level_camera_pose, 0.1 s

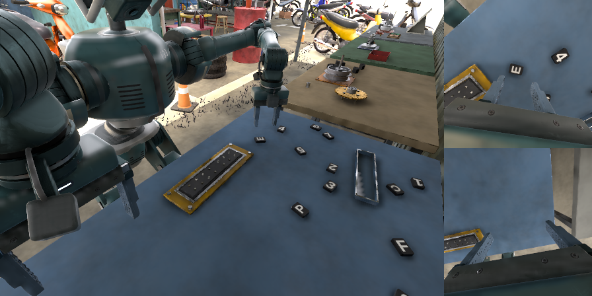R -155 257 156, 1 100 0, -61 1 -80, 110. L 159 387 684, 0 100 1, 99 -1 15, 54. Base. Camera 468, 2 59 81, 100 -3 0
R461564289501600500439501420110 L540597421500600501599499515054 B500500500

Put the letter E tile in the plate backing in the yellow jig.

L539604422501600501599499513054
